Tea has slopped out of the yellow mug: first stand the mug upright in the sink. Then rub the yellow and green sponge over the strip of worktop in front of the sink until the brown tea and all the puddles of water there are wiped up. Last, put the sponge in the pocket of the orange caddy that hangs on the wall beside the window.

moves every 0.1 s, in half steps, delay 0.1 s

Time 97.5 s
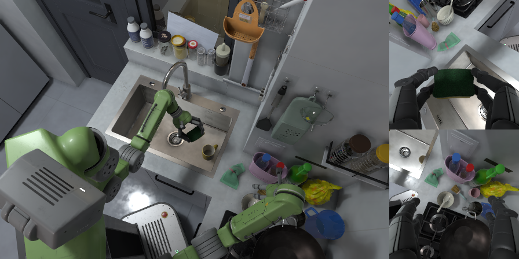C566 R577763301510595529599489501126t518426647i518574647m482574647r482426647e512741250 L501806381552578465416541466063t519540647i518461647m482461646r482539646e432764334

L542414540535512501500
L541410536535512501500m500505500
L540406534535512502500
L536404533536512504500r500494500
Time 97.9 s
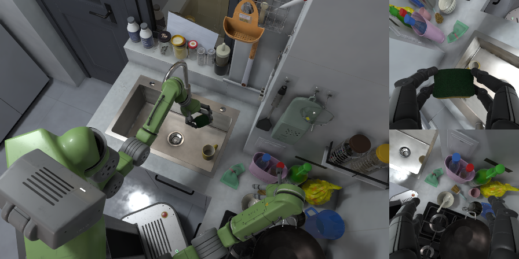C566 R577763301510595529599489501126t518426647i518574647m482574647r482426647e512741250 L510787391549585482413547486063t519540647i518461647m482460647r482539646e439758339

L535402529536510506500e542466524
L532398526536508506500e544464521
L530396524537508508500e546458521
L529396522537508508500r500495500e549454520
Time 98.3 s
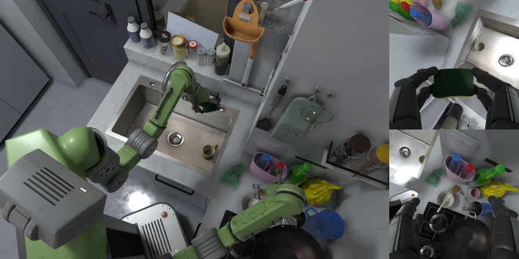C566 R577763301510595529599489501126t518426647i518574647m482574647r482426647e512741250 L518765398544590503410544506063t519540647i518461647m482460647r482539647e447750345

L529396520535506509500m500507499
L529396520535506509500
L529396520537506508500r500494499
L529396520537506510500
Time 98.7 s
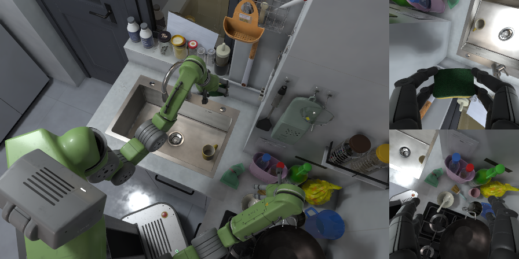C566 R577763301510595529599489501126t518426647i518574647m482574647r482426647e512741250 L525743405538589524408534521063t519540647i518461647m482461646r482540647e458739349

L527396521535506511500
L527396521535506509500
Re502496502 L526396523534506507500m500506500e556456512
L526396525532506507500e556452512
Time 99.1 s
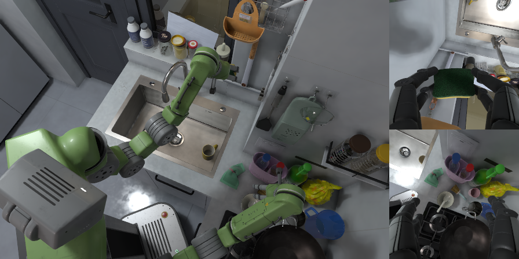C566 R577763301510595529599489501126t518426647i518574647m482574647r482426647e512741250 L531720411533583545407519533063t519540647i518461647m482461646r482539647e469727350

L524398527528506508500e550444514
L521398528524504507500e545440517
L519398531522502505500
L516400533519502504500
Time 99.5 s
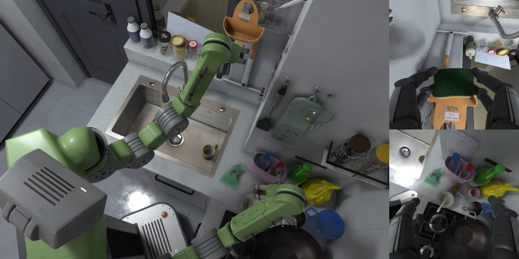C566 R578763301510595529599489501126t518426647i518574647m482574647r482426647e512740250 L537698418530575559408506538063t519540647i518461647m482460647r482539647e479715354

L513414532513502503500
L508434525509500502500
L503458516506500501500
hold
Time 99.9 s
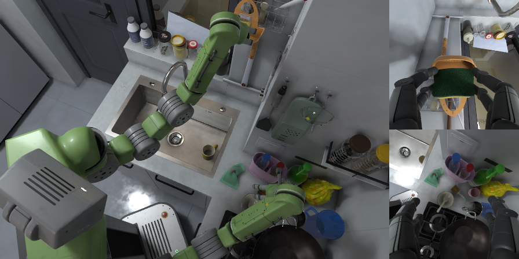C566 R577763301510595529599489501126t518426647i518574647m482574647r482426647e512740250 L540681425528570565408500539063t519540647i518461647m482460647r482539647e484699357

hold
hold
hold
hold
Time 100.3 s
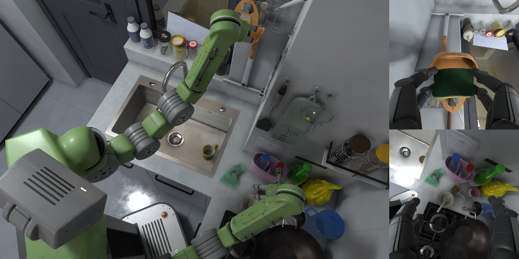C566 R577763301510595529599489501126t518426647i518574647m482574647r482426647e512740250 L540680425528570566408500539063t519540647i518461647m482460647r482539647e484698357

Lm500506499
L497496495
hold
L499498494
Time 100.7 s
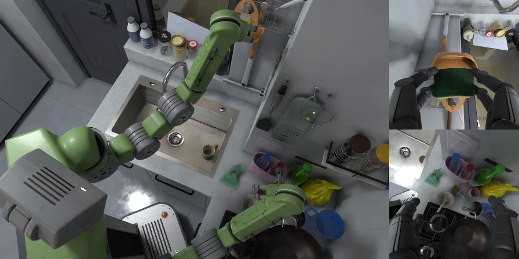C566 R577763301510595529599489501126t518426647i518574647m482574647r482426647e512740250 L540680425528570566408500539063t519540647i518461647m482461646r482539647e484698357

Lr500495500
hold
L498500500
L506512517498500500500
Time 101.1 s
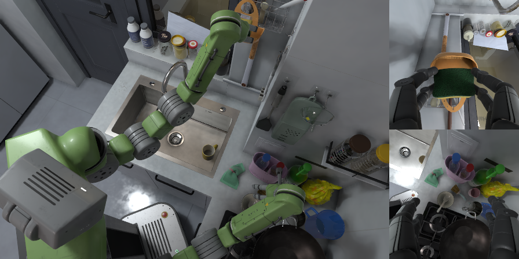C566 R577763301510595529599489501126t518426647i518574647m482574647r482426647e512740250 L540680425528570566408500539063t519540647i518461647m482461646r482540647e484698357

L514526536494500501500
L517536541495500503500r500494499
L514538536495500503500
L507532523
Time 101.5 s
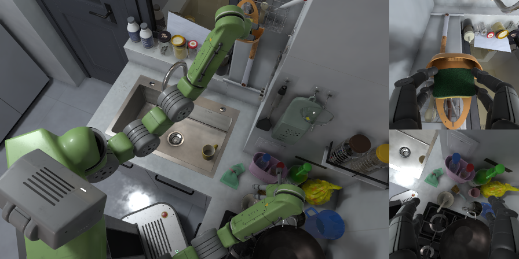C566 R577763301510595529599489501126t518426647i518574647m482574647r482426647e512740250 L544686433526573563408499539063t519540647i518461647m482461646r482540647e484697360

L502526508498500500500
L500524498
L499522496m500505500
L497512497
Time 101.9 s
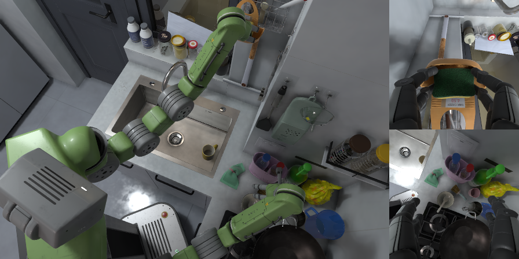C566 R577763301510595529599489501126t518426647i518574647m482574647r482426647e512740250 L545693436526574562408500539063t519540647i518461647m482461646r482540646e484699362

hold
hold
L499498496498500500500
hold
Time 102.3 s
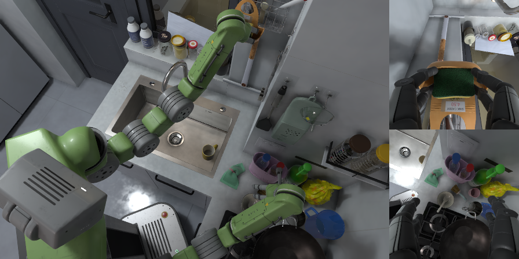C566 R577763301510595529599489501126t518426647i518574647m482574647r482426647e512740250 L545694436526574562408500539063t519540647i518461647m482460647r482539646e484701362

Lm500506500
Li500499500r500495500
Lt500506500i500494500m500499500r500502500
L497498497t500511500i500488500m500493500r500509500
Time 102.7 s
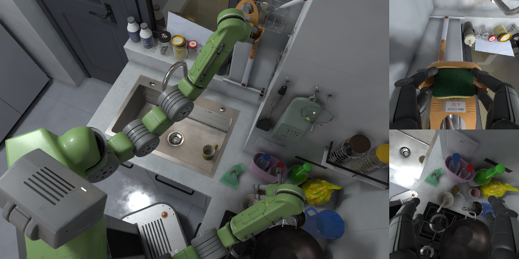C566 R577763301510595529599489501126t518426647i518574647m482574647r482426647e512740250 L545694436526575561408500539064t519540647i518460647m482460647r482540647e484700362

Lt500510500i500490500m500491500r500510500
Lm500493500r500508500
Lm500495500r500505500
Lm500498500r500501500
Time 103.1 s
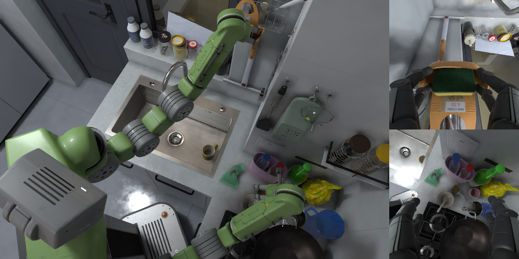C566 R577763301510595529599489501126t518426647i518574647m482574647r482426647e512740250 L545694436526575561408500539085t519551647i518450647m482450647r482551647e484700362

L493486485502500500500
L487464470505500497500
L476458448509500496500t500506500i500494500m500494500r500505500
L467466423509500496500t500509500i500490500m500491500r500508500
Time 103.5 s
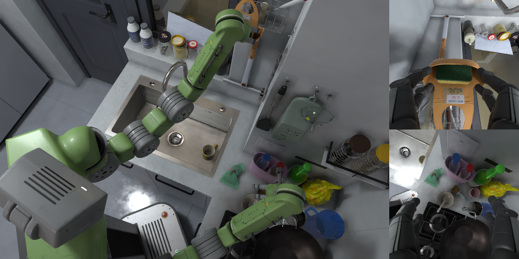C566 R578763301510595529599490501126t518426647i518574647m482574647r482426647e512740250 L543689432527572563408500539086t519551647i518449647m482449647r482552647e484700361

L459476409509500496500
L459484407509500496500r500504500
L464490422508500498500
L473494440506500499500
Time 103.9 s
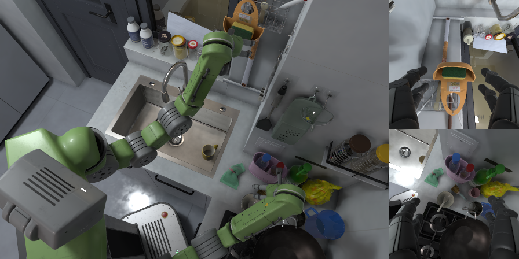C566 R577763301510595529599490501126t518426647i518574647m482574647r482426647e512740250 L535685414530566569408500540103t519559647i518440647m482440647r482559647e483709351

L484498463
L493500485500498500500
hold
hold
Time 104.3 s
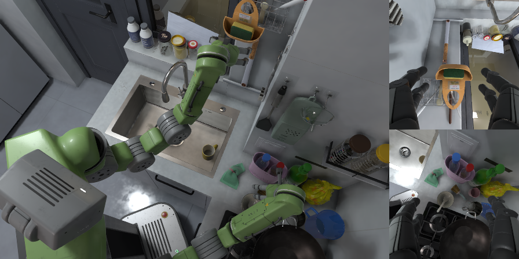C566 R577763301510595529599489501126t518426647i518574647m482574647r482426647e512740250 L532684407530564570408500539104t519560647i518440647m482440647r482560647e482712346

hold
hold
hold
hold
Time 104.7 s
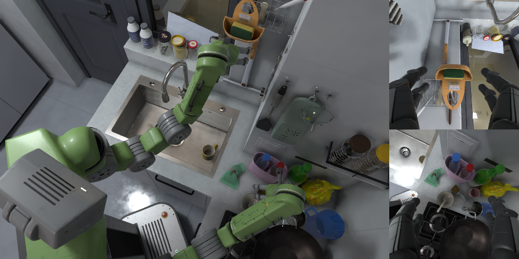C566 R577763301510595529599489501126t518426647i518574647m482574647r482426647e512740250 L532684408530564570408500539104t519560647i518440647m482440647r482560647e482712346

hold
hold
hold
hold
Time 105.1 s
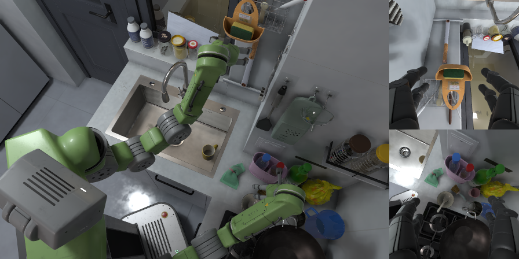C566 R577763301510595529599489501126t518426647i518574647m482574647r482426647e512740250 L533684407530564570408500539104t519560647i518440647m482440647r482560647e482712346

hold
hold
hold
hold
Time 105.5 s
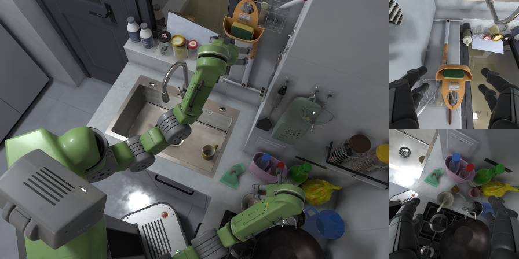C566 R577763301510595529599489501126t518426647i518574647m482574647r482426647e512740250 L532684407530564570408500539104t519560647i518440647m482440647r482560647e482712346

hold
hold
hold
hold
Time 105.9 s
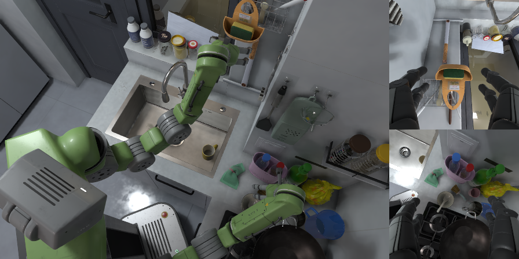C566 R577763301510595529599489501126t518426647i518574647m482574647r482426647e512740250 L532684407530564570408500539104t519560647i518440647m482440647r482560647e482712346

done
